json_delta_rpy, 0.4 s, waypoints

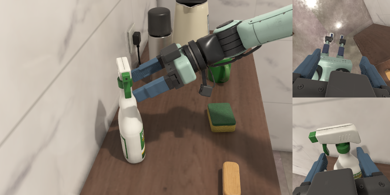R 161 -653 210, 84 -40 -37, -44 -90 0, 71. L 293 -45 257, 0 0 -100, 0 -100 0, 94. Camera 428 -178 564, -42 -70 -58, -83 55 -7

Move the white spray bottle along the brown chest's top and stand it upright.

{"right": {"position": {"x": -8.5, "y": -6.8, "z": -2.6}, "grip": 0.42}, "left": {"position": {"x": 0.8, "y": -0.4, "z": -0.2}}}
